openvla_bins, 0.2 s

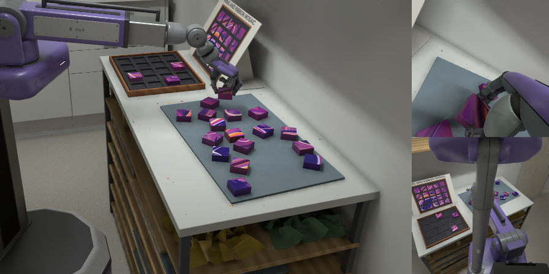R 69 -163 1769, -5 86 50, 100 4 4, 45, tips 15 18 122, 23 78 123, 6 77 123, -8 29 64, -17 31 56. Base. Camera 827, 5 -86 -50

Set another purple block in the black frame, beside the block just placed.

108 107 162 126 153 142 82 128 128 128 128 128 128 128 128 128 128 128 128 128 128 128 128 128 128
